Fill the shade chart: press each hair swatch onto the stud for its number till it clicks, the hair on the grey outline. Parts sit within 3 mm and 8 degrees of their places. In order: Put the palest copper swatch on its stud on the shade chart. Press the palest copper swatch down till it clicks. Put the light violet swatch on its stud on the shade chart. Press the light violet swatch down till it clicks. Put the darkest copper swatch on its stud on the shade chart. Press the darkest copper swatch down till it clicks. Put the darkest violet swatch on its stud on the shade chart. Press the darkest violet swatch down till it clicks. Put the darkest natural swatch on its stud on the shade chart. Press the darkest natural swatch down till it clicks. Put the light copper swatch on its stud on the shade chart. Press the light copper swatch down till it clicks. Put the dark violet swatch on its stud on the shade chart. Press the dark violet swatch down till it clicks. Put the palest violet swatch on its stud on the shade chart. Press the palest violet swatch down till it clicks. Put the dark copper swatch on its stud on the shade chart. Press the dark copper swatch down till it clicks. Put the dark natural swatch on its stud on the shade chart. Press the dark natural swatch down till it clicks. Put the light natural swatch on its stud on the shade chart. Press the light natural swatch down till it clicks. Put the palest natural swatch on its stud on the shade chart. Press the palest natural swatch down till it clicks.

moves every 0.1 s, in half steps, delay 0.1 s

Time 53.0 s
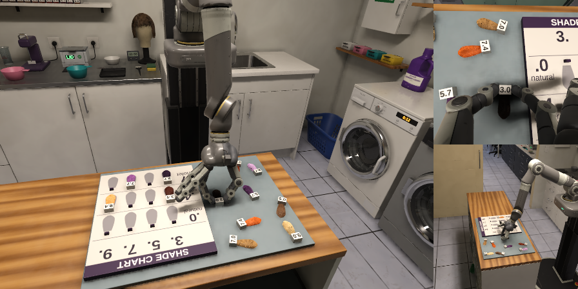C532 R508640403503591460401496484024t500475676i530625657m500522678r470624657e495482460

R468440478t500509497i500492507m500485494r500493506
R446456462502496501500i500491507m500486495r500492506
R433480451502494501500t500509497i500492506r500492506
R428494447502494501500i500492506r500492506
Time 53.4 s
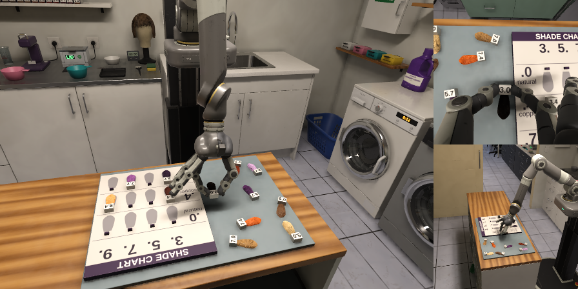C532 R501630398503592460402495482021t500475675i530618663m500519677r470618662e491476463

R428500447502494501500i500492505r500492505
R428504447502494501500i500492505r500492505
R429508449502496501500i500494504r500492505
R442514460500496500500i500493504r500492504
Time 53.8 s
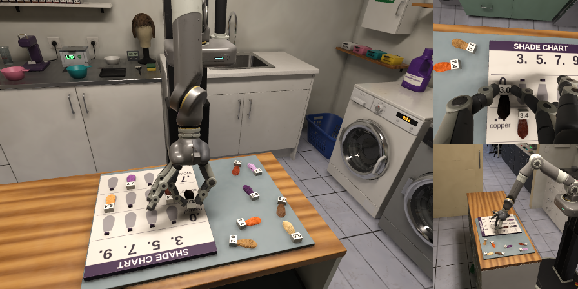C532 R483630385504593462403495476021t500475675i530606671m500519677r470607669e475481458

R459518471500496500500i500495503r500492504
R480514484i500497501r500493504
R498510495i500498501
R502504501i500498501r500495503
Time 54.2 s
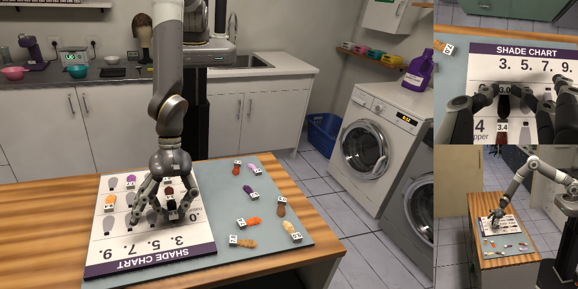C532 R476634379505593463404495474021t500475675i530601674m500519677r470598674e470485456

Ri500497501
hold
Ri500498501
R500502500i500497501
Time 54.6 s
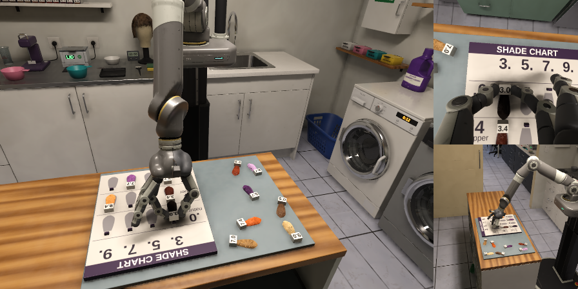C532 R476634379505593463403495474021t500475675i530598675m500519677r470595676e470485456

R500508500
R497516501
R497518501
R498514499
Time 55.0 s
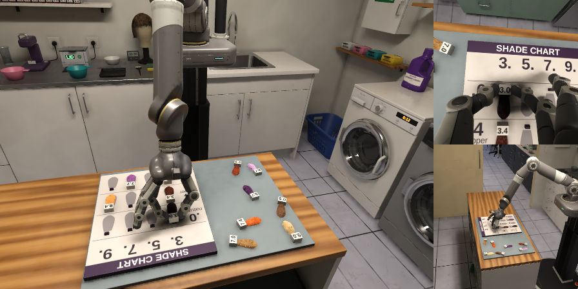C532 R475637379505593463403495474021t500475675i530595676m500519677r470595676e470487455

R500510500
R500506500
hold
hold
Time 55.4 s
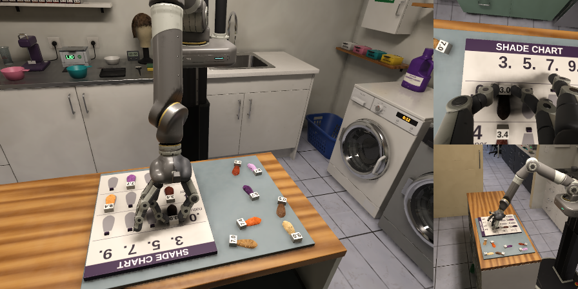C532 R476638379505593463403495474021t500475675i530595676m500519677r470594676e470489454

hold
R499502502t500505499m500493498
Rt500499500m500499500
R498502499t500498500m500501500
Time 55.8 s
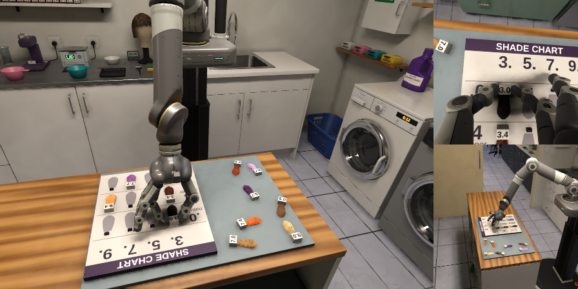C532 R476639379505593463403495474022t500475676i530595676m500520678r470594676e469489454

Rt500497500m500503500
Rt500497500m500504500
Rm500503500
R502496501
